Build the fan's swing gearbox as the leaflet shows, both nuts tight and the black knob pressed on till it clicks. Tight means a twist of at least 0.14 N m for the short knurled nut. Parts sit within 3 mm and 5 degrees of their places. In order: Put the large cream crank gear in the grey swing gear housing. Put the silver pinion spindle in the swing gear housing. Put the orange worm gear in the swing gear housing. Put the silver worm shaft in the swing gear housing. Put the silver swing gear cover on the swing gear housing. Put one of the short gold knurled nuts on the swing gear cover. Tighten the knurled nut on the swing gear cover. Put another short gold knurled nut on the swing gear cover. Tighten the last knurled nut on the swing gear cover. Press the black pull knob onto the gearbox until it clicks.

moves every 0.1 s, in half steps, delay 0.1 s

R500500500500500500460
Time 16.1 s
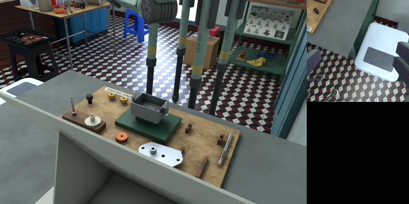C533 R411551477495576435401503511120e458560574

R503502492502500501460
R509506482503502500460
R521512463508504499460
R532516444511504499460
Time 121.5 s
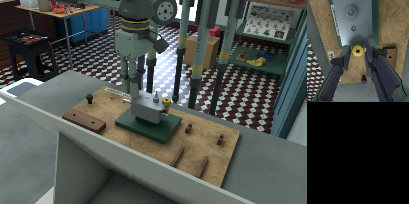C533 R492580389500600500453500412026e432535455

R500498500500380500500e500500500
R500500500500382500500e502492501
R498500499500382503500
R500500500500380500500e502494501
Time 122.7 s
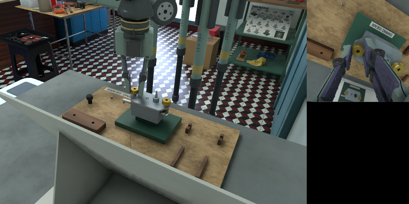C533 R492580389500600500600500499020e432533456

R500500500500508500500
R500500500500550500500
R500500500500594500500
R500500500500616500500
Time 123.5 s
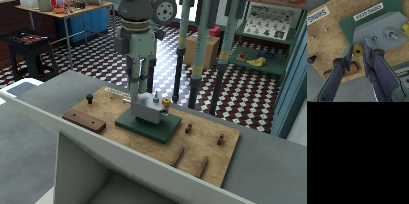C533 R492580389500600500552500415020e433525458

R500500500500618500500e501502498
R500500500500620500500e501498498
R500500500500620500500e500504497
R500500500500620500500e502496501
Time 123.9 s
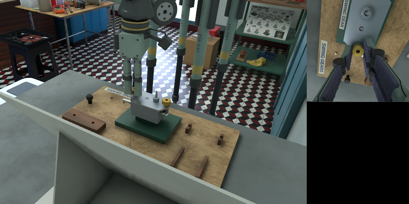C533 R492580389500600500468500405020e434524458

R500500500500620500500e500506497
R500500500500620500500e500498500
R500500500500618500500e500504497
R500500500500618500500e500500500
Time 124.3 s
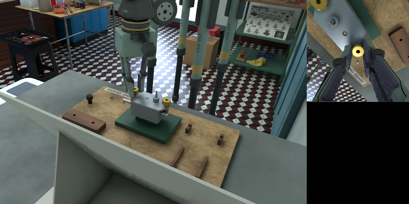C533 R492580389500600500406500466020e434524458

R500500500500620500500e500502500
R500500500500620500500e500498500
R500500500500620500500e498504499
R500500500500620500500e500500500
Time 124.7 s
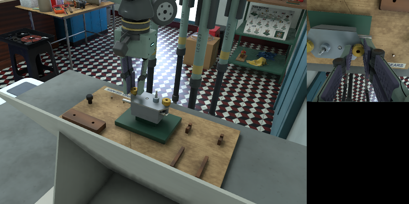C533 R492580389500600500413500550020e434524458

R500500500500620500500e502496501
R500500500500622500500e500500500
R500500500500620500500
R500500500500618500500e508472509
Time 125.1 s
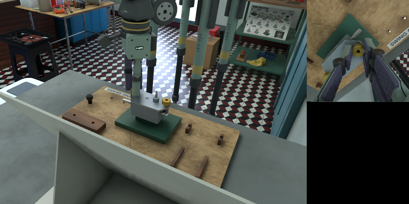C533 R492580389500600500484500599020e434524458

R500500500500612500500
R500500500500574500500
hold
hold
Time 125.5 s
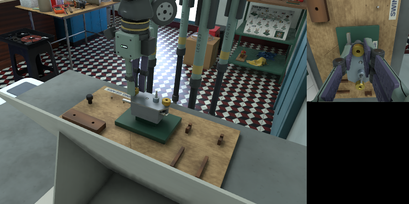C533 R492580389500600500554500584020e436518460

hold
R500500500500500500510
R500500500500500500505
hold
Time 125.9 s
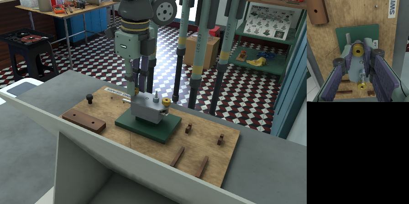C533 R492580389500600500556500583020e436518460

hold
R500500500500474500500
R500498500500428500500
R500500500500394500500
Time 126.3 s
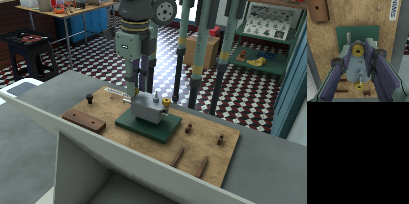C533 R492580389500600500550500587025e436519460

R500502500500384500500e487544487
R500500500500384500500
R500500500500380500500
R500500500499380502500
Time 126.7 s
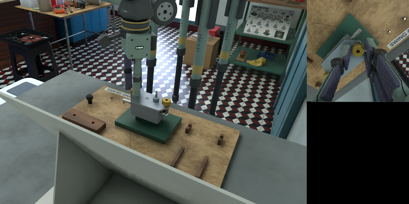C533 R492580389500600500461500592025e433527457

R502500501500382500500e494538488
R500500500500380500500
R500502500500380500500e500508497
R500502500500382500500
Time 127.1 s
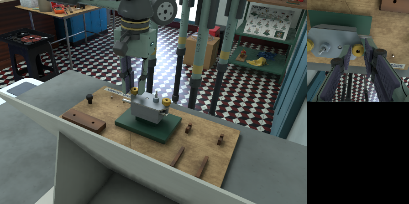C533 R492580389500600500404500528025e432535455

R502500501500382500500e501500498
R500500500500384500500e502492501
R499500502499384502500
R500500500500380500500e500494503
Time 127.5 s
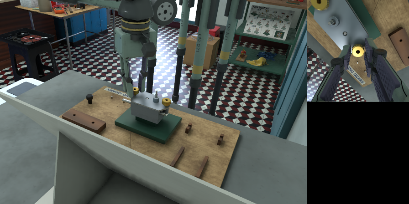C533 R492580389500600500416500445025e432534455

R500500500500380500500
R498498499500380500500e500508497
R500500500500384500500e502492501
R500500500502382501500
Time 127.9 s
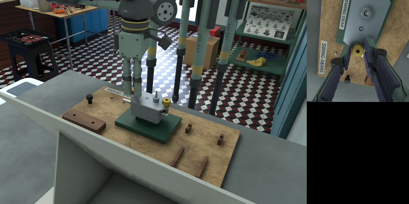C533 R492580389500600500478500402025e432535455

R499500502500382500500e500500500
R500502500500380500500e500494503
R500500500500382500500
R501498498500382500500e500498500
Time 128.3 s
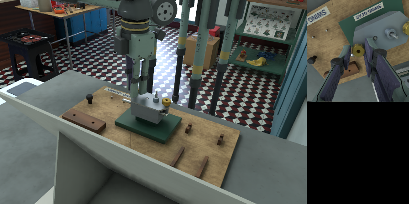C533 R492580389500600500568500427025e432534456

R498500499500380500500e500498500
R499500502500408500475
R500500500500454500500
hold
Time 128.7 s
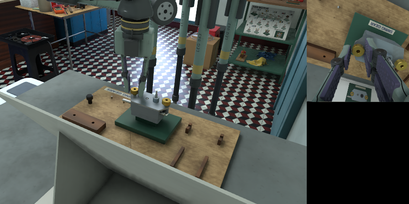C533 R492580389500600500600500492023e432535455

R500500500
hold
hold
R500500500500526500500
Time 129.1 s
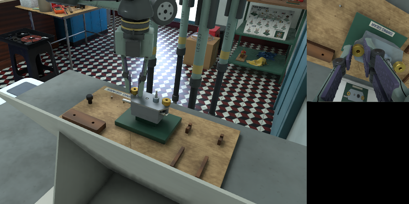C533 R492580389500600500600500494020e432535455

R500500500500572500500
R500500500500606500500
R500500500500618500500
R500500500500618500500
